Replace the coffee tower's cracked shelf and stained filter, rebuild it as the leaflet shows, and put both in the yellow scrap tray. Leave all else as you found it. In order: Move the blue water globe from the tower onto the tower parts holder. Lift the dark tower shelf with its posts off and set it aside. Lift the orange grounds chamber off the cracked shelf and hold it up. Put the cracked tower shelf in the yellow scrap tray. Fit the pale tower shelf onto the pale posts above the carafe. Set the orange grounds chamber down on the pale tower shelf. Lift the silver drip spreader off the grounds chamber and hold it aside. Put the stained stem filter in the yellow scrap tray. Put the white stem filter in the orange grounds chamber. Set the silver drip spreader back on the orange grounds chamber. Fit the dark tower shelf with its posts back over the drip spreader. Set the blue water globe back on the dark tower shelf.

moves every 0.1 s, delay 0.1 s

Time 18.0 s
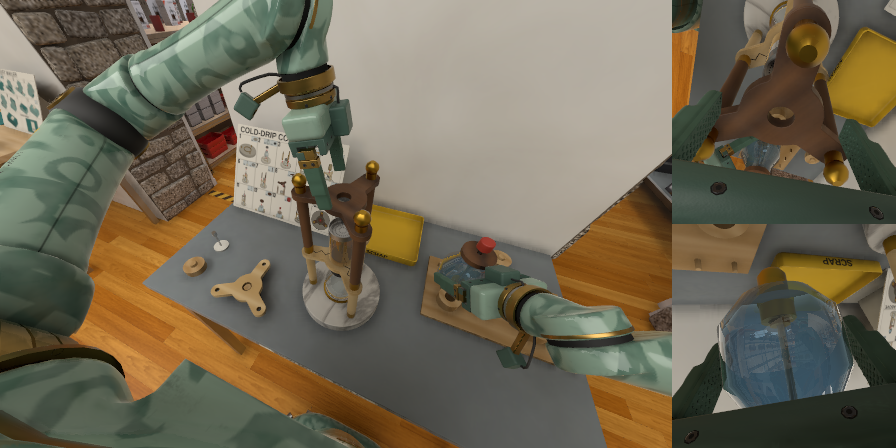C547 R565608312489564576401500486092e629552232 L499558326521598495521500598098e422534326 E522546

R511538489e499516490
R507529493500501500500
R504520496
R501511498
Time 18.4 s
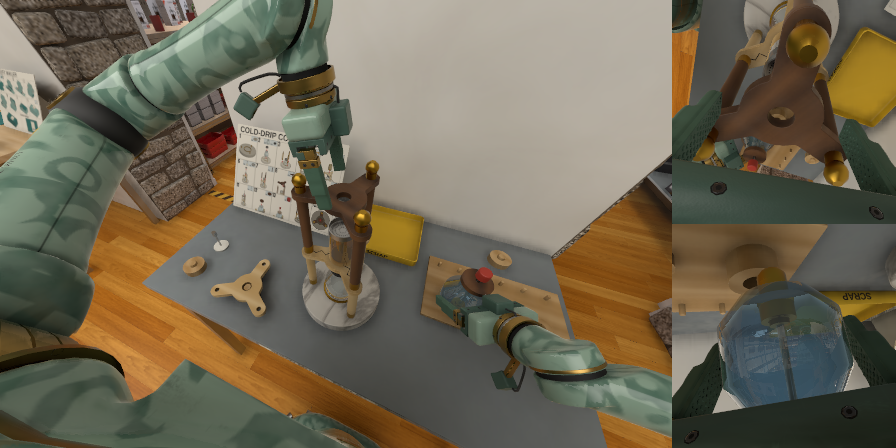C547 R569624308490564576401500488092e629560226 L499558326521598495521500598098e422534326 E522546

R500504499
hold
hold
hold
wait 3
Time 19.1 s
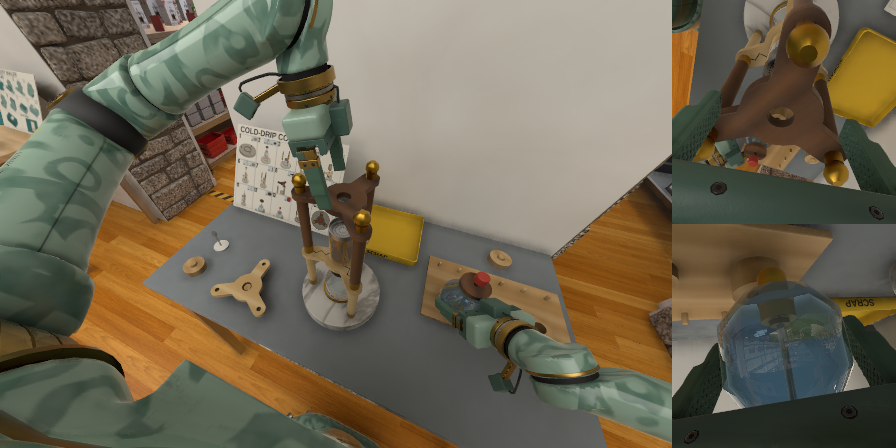C547 R570626308490564576401500488092e629562226 L499558326520598495521500598098e422534326 E522546

R500498499
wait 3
R501499505 L502503499
R503499510 L503507499501501500500
R505500516 L503510499
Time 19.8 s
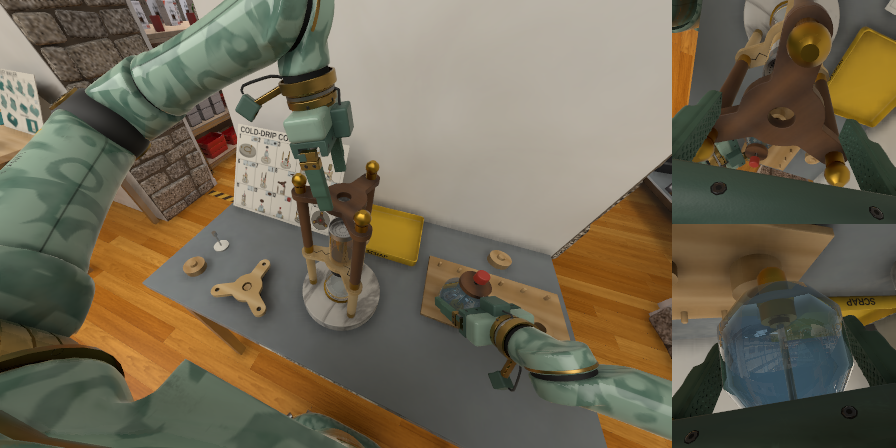C547 R570626309490564576401500488092e629562227 L500559325520598496521500598098e422534326 E522546

R507501520500500499500 L503512499500500500500
R507502520 L503513498
R506503516500500500500 L502512499
R503506509 L501510499
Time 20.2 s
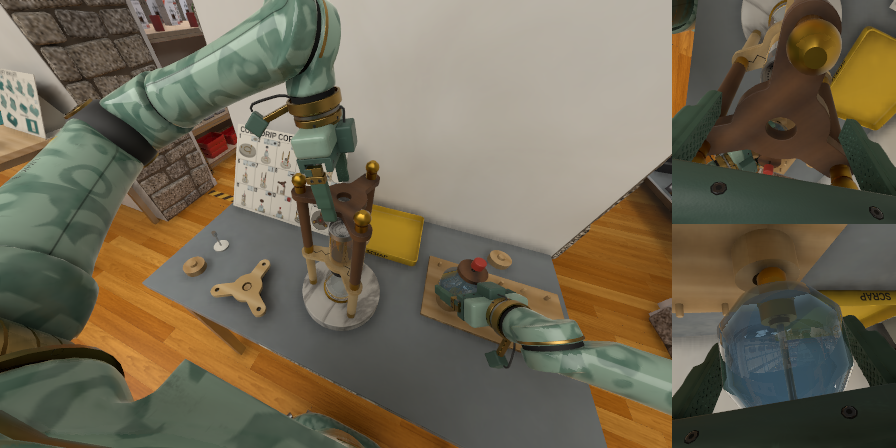C547 R573627317491564576401500488092e627561231 L501564325520598496521500598098e423537326 E522546

R501510502 L501507499500500500468
R500510499e497504502 L501503499
R500511499
R499509499
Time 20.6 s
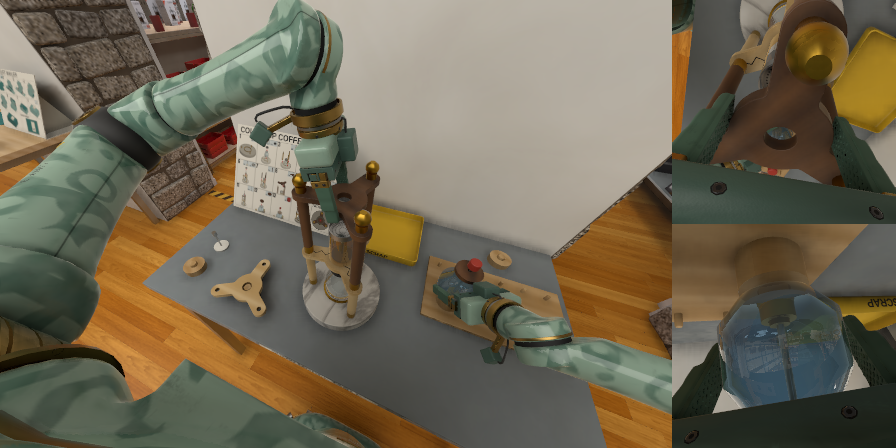C547 R574632319491564576401500488092e626563233 L502567325520598496521500598079e423540327 E522546

R500507499
R500505499
hold
hold
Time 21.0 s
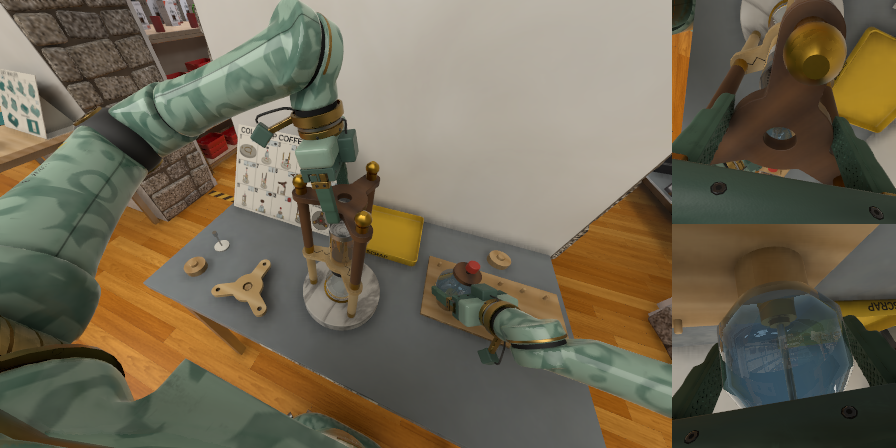C546 R574633319490564576401500488092e626565233 L502567325520598496521500598079e423540327 E522546

R500504499 L500495500
R500502499 L500490500
R500500499 L501483500
R500500499499500499519 L499479500
L494474501
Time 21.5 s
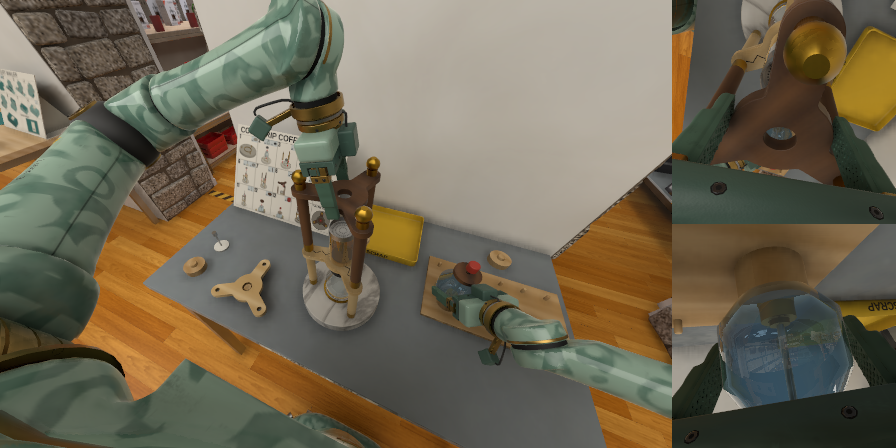C547 R573633319490564576401500488092e626565233 L502564325520598496521500598079e424537327 E522546

L486474502500499500500
L472482505500497500500
R500498499 L459492510500496500500
R500495495 L451499515500495500500e458510484
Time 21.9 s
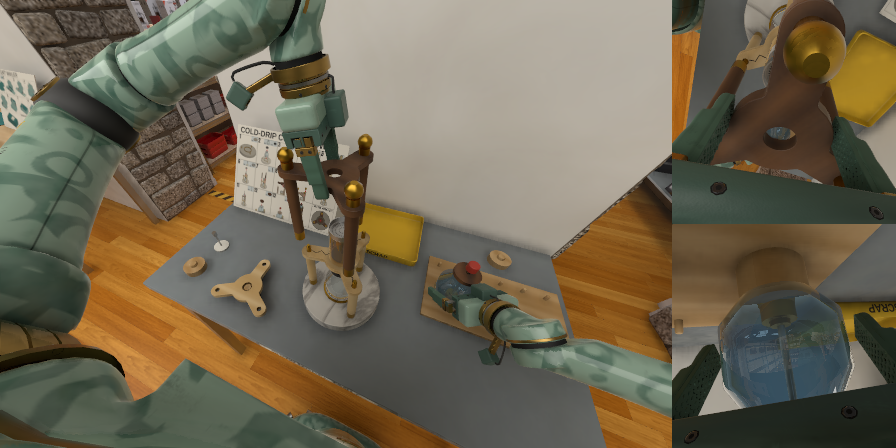C547 R573633319491564576401500488110e625564233 L495555327520598496520500598079e418531325 E522546

R501491490 L449503520500494500500e461511482
R502488485 L454503528500494500500
R502483481 L460500535500494500500
R500474479500499500500 L469500537501495501500
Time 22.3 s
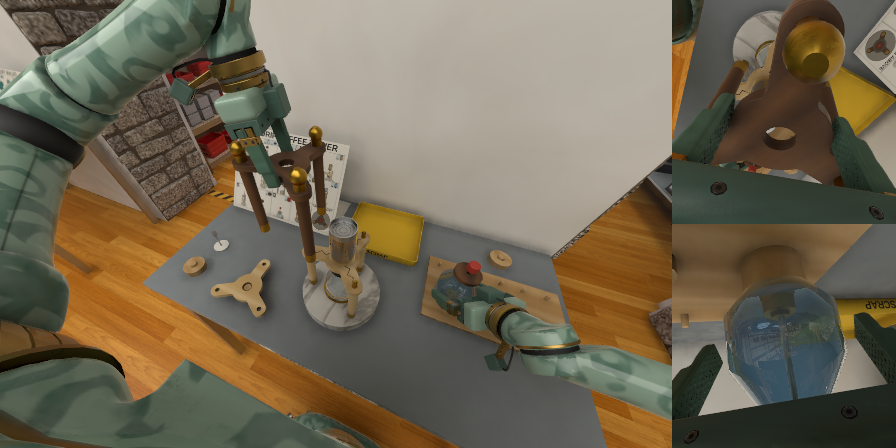C547 R574630316491565576401501488110e628562229 L477555333521598497513500599078e402534317 E522546

R497465479499498500500e510477483 L477503536501495501500
R493457485498495500500e508469490 L483515532501495500500
R488452494496492499500 L486529527501495500500
R482451502495491498500 L489543520500494500500
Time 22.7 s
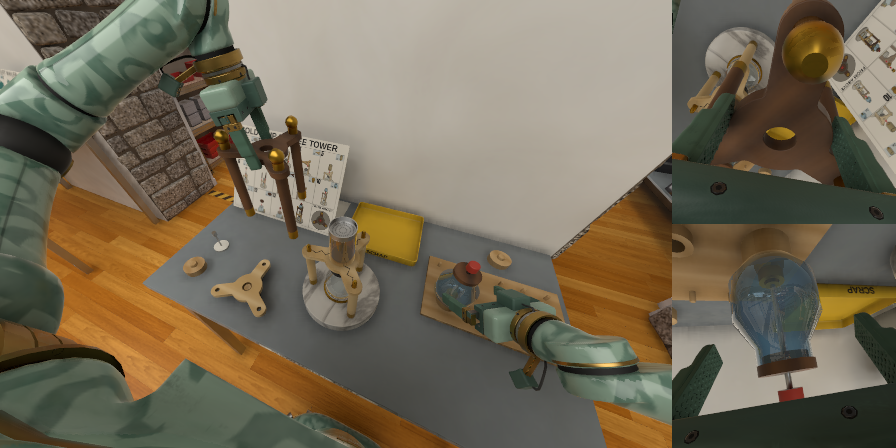C547 R573616307488566575401501484110e631553223 L464558351521598499504500600078e399537315 E522546

R477454507495491498470 L492550515500494500500
R467463510496490498500 L494554510500494500500
R458473510496490498500 L496554506501494500500
R451485510495490499500e478479548 L497553503501494500500
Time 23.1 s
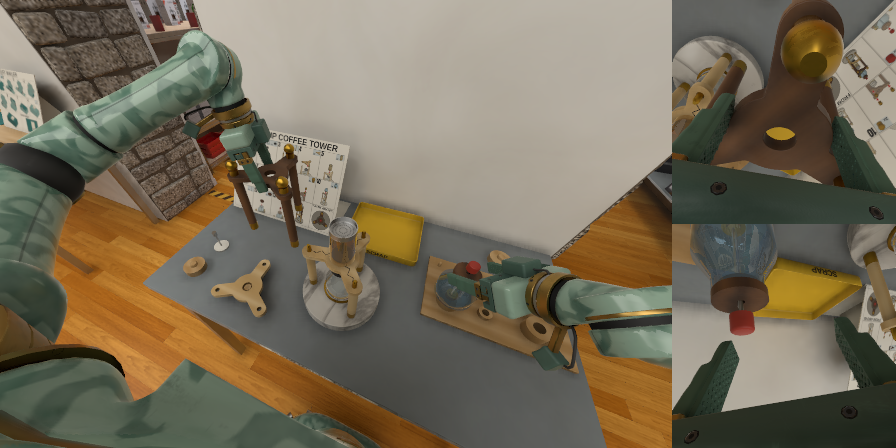C547 R563597309481571568404502471080e630540230 L461579358520598500496500600078e397547313 E522546

R448495509495491499500e475484549 L498549502500495500500
R448501508496491498500e470490548 L499541500500497500500
R447502508496490498500e468492545 L500532499
R447498507496490499500e464491541 L500520499501499499500
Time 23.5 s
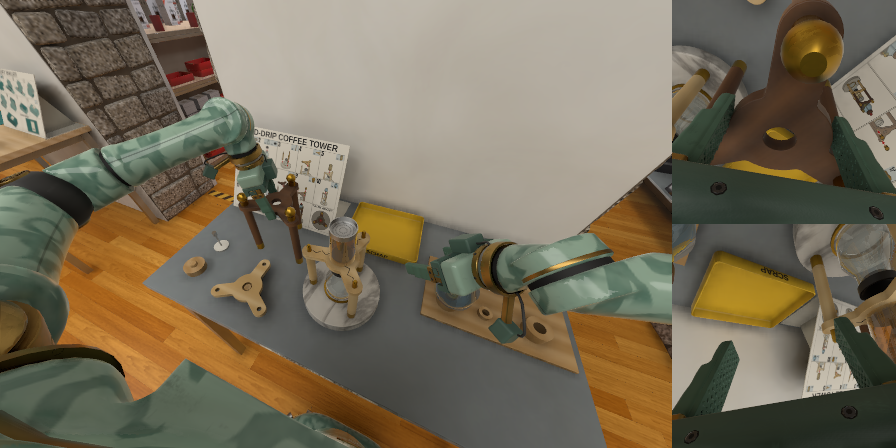C547 R542594313474576559409502458080e620533251 L460600359520598502489500599078e395556311 E522546

R448494507496491499500 L499512499
R451486507496491498500 L499504499500500500500
R456481507496491498500
R464484507497494499500 L501498499
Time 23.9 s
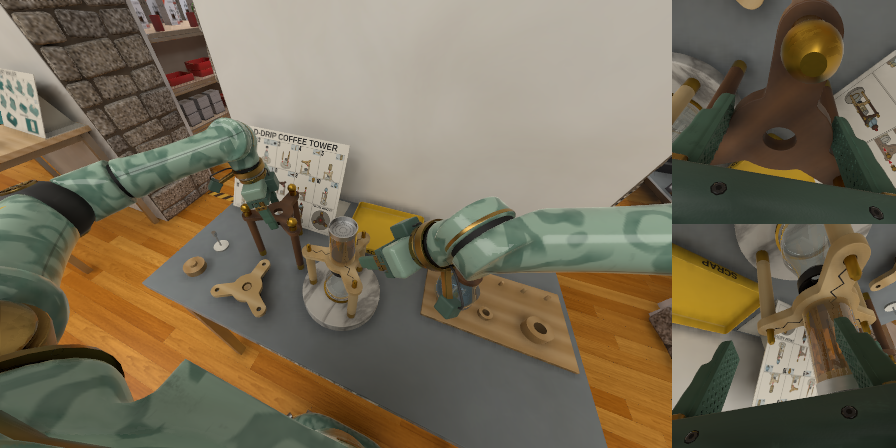C547 R520592317468580550416501445080e603527267 L460607359520598503488500599078e395558310 E522546

R472491508499497500500
R482499507500498501500
R491504506
R497504503
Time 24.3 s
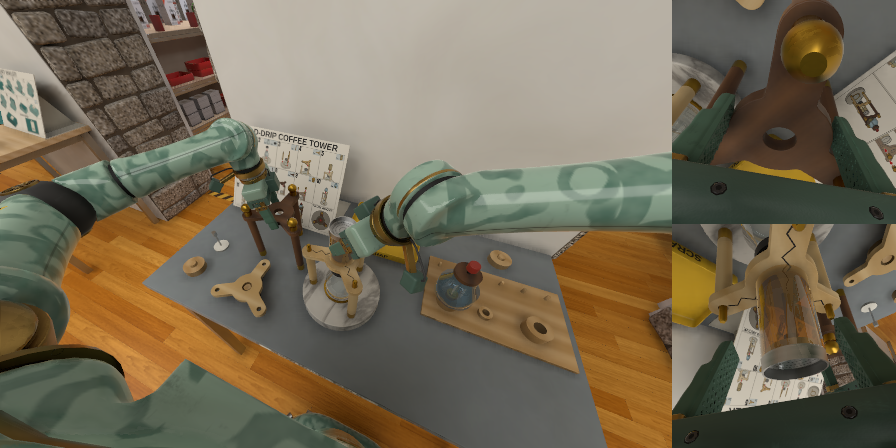C547 R507588320466582546420500440080e593524273 L460607360520598503488500599078e395558310 E522546

hold
hold
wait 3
R501500499 L500497499
hold
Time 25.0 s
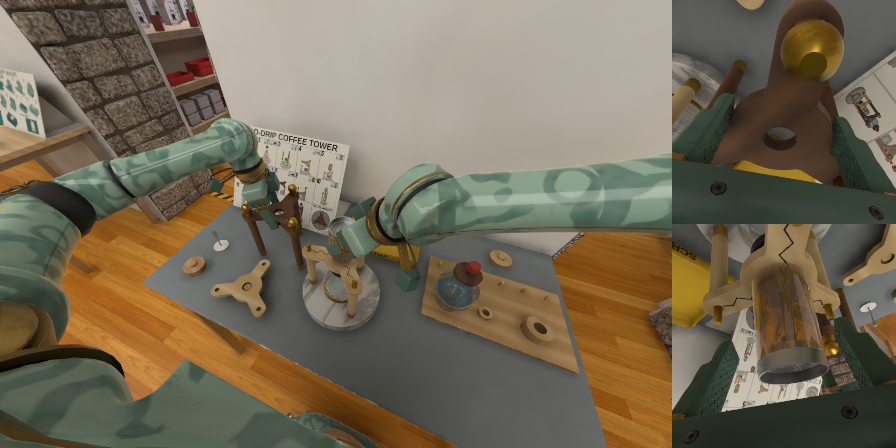C547 R506589321465582546420500440080e592525274 L460607359520598503488500599078e395559310 E522546

hold
hold
R498502500 L500501499
R496506501 L501505498
R495509503 L501507498
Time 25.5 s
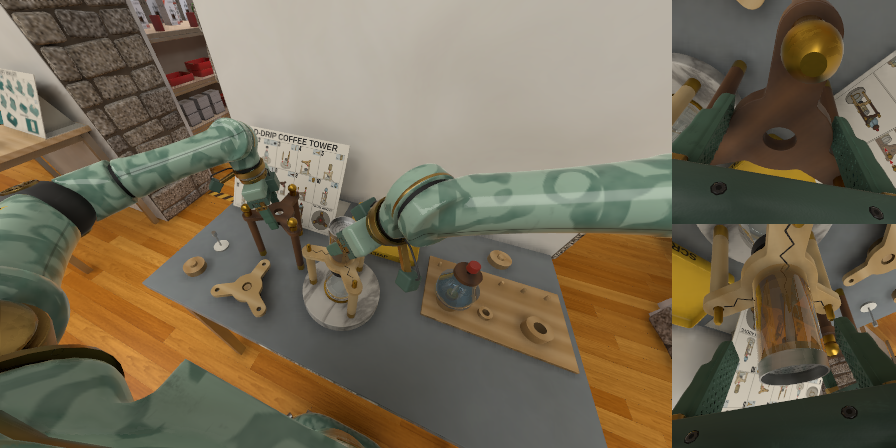C547 R506589321465582546420500440080e592526274 L460607359520598503488500599078e395559310 E522546

R495511504 L500506499
R495511505 L499504500
R496510505 L499506499
R496509505
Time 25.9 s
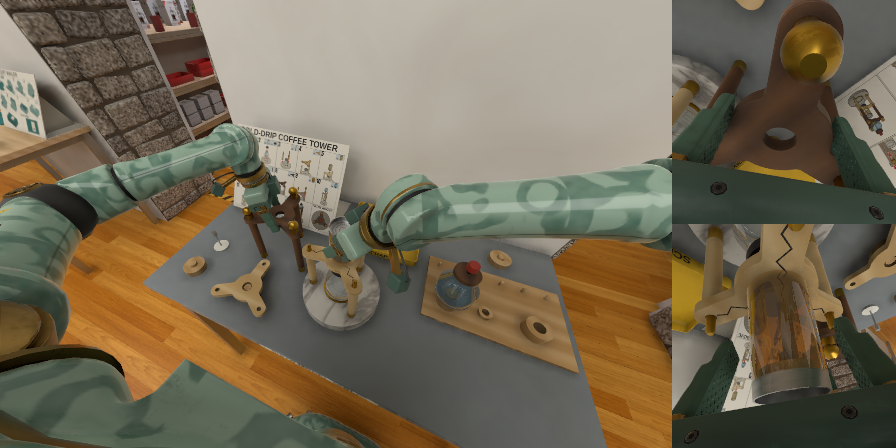C546 R504594324465582546420500440080e589530276 L460609360521598503488500599078e395560310 E522546

R497506504
R499503502
hold
hold
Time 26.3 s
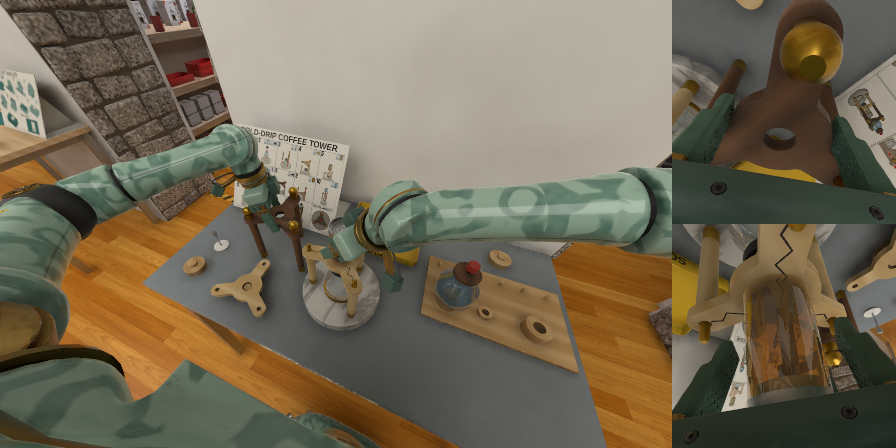C546 R503597325465582546420500440080e588532277 L460609360521598503488500599078e395560310 E522546

R499499500500500500464 L500508499500500501522
hold
L500504500
hold
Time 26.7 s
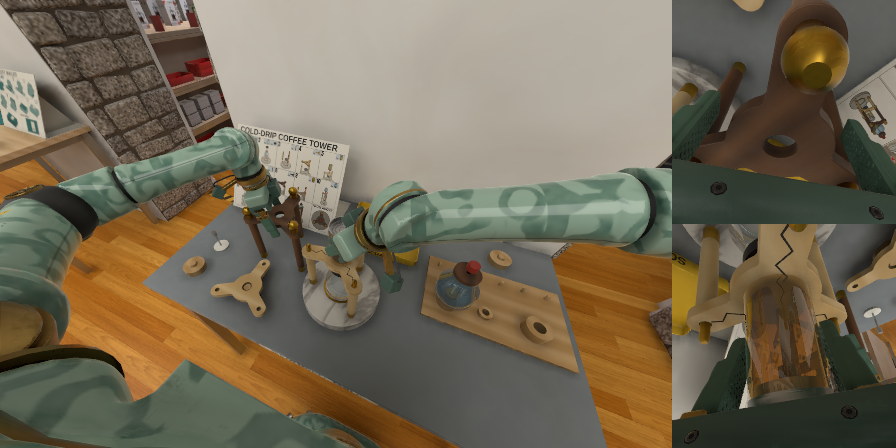C547 R502597325465582546420500440056e588532277 L461611359521598503488500599100e395560309 E522546

L499498499
R500499500 L498493499
L498486499
R500494500 L498478497
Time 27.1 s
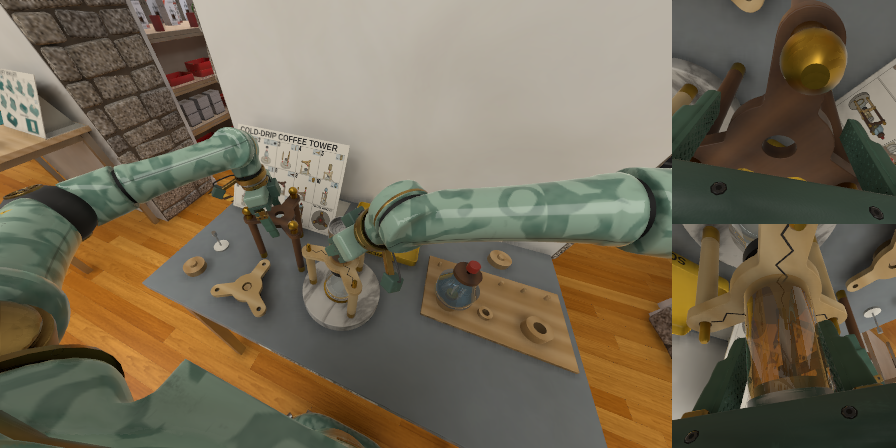C547 R502597325465582546420500440056e588532277 L460610359521598503488500599100e395560309 E522546

R500489499 L501473492500502499460
R500484499 L510471481499506496460
R501481498 L521473471499510495461
R508478496 L529478465500512494500
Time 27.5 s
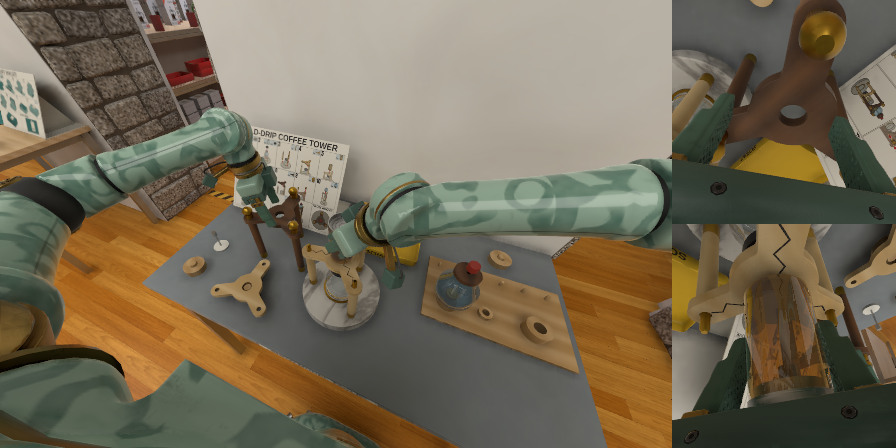C547 R503593325465582546420500440056e588529276 L461600355523597502492500600064e393556309 E522546

R518476494 L533483460499512493500
R531477489 L536489458499512493500
R541480485 L537495460499512494500
R547483484e538487468 L533504467499510495500
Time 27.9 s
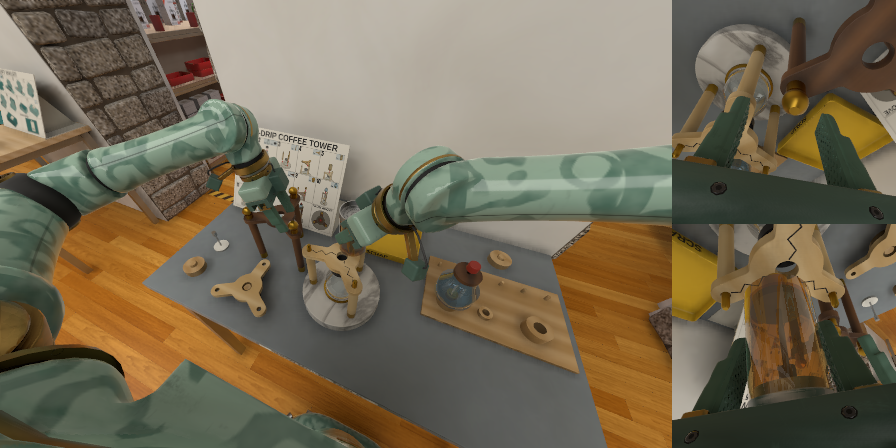C547 R510584322465582546420500440056e595523271 L475593339532595497510500600056e394555310 E522546

R548486484e538491465 L526512476499508496500
R546488484 L516514486499505497500
R543491485 L508511494
R536493487 L504506498
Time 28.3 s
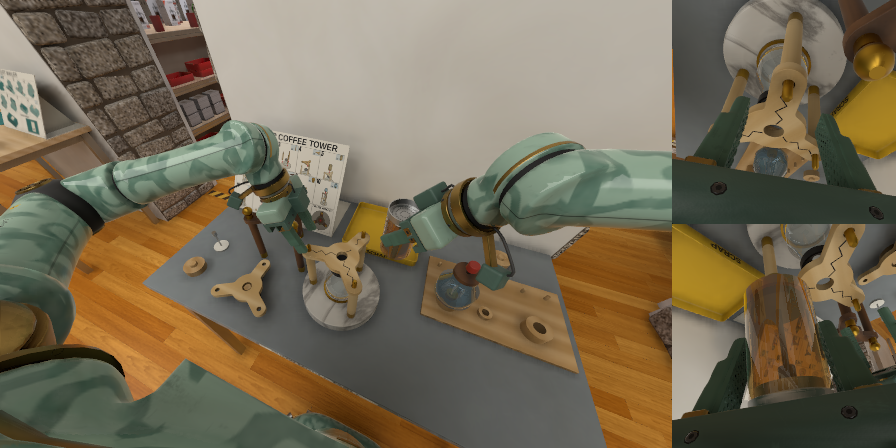C547 R530578316465582546420500440056e612520256 L486596329536593492521500598056e398560312 E522546

R528495489
R519496493
R512497496
hold
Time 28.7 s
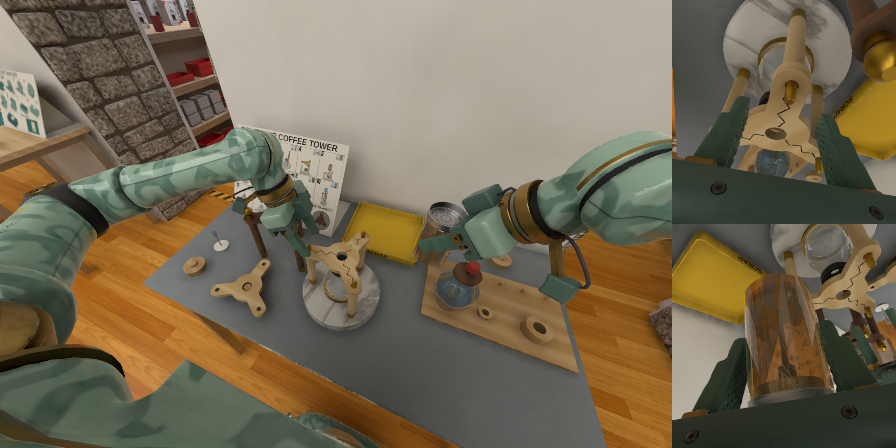C547 R542576312465582546420500440056e621521245 L487598328536593492522500598056e398561312 E522546

hold
hold
hold
L501503500
L503507500
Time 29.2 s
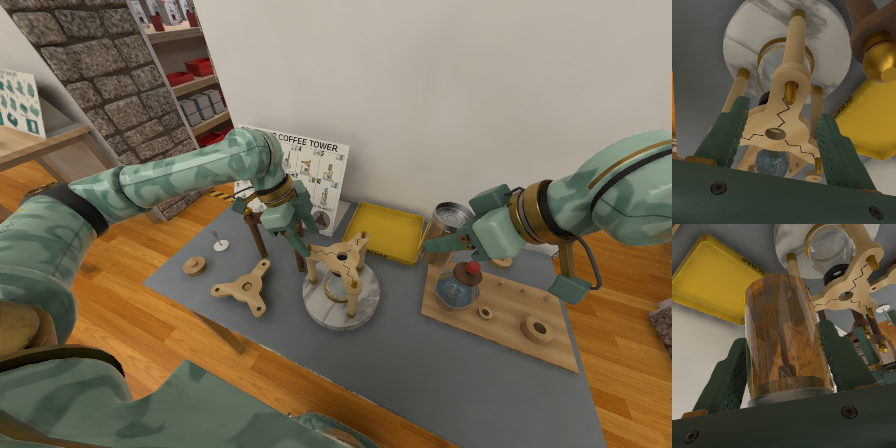C547 R544576311465582546420500440056e621522244 L487598328536593492522500598056e399561312 E522546

L505511500
L506513499
R500499499 L505513498
L504512498
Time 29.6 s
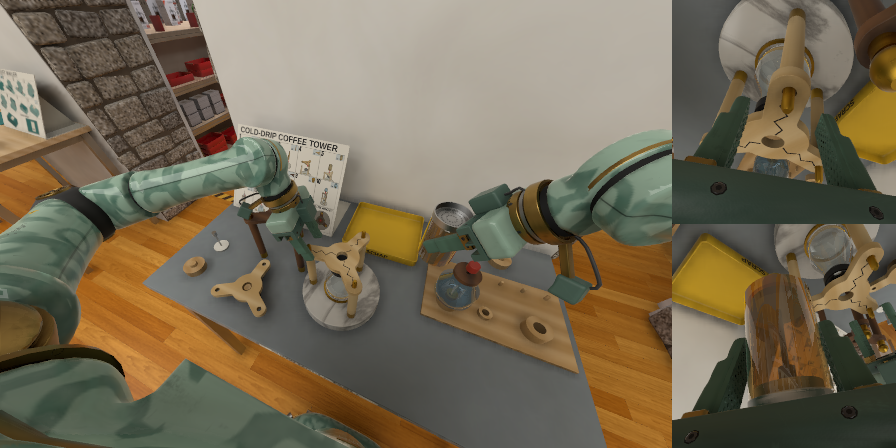C547 R544576311465582546420500440056e621522244 L489603329536593492522500598056e400563312 E522546

L503509499
L503506499
hold
L500500499
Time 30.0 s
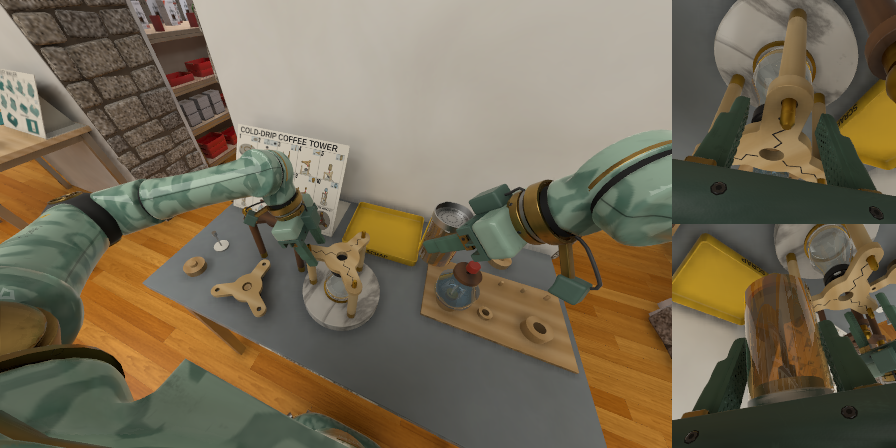C547 R544576311465582546420500440056e621522244 L490607328536593492522500598056e401566312 E522546

L499500499501500500464
hold
hold
L500499500
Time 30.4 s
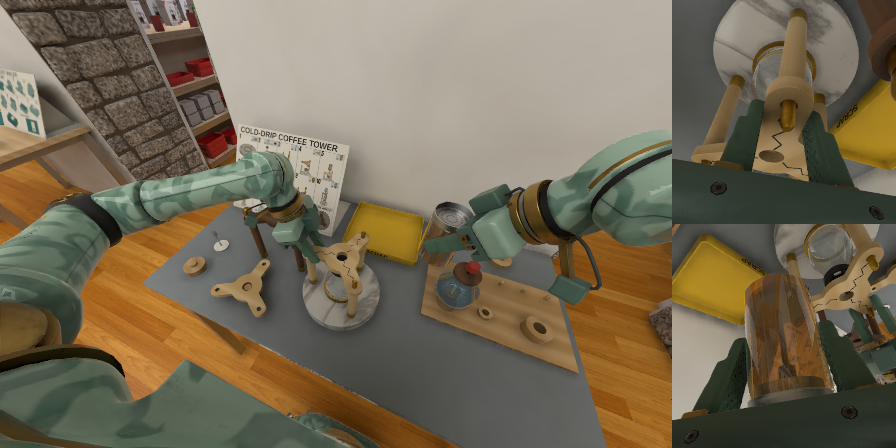C547 R544576311465582546420500440056e621522244 L490607328536593492522500598033e401566312 E522546

L500498500
L500493499
L500488499
L500483500
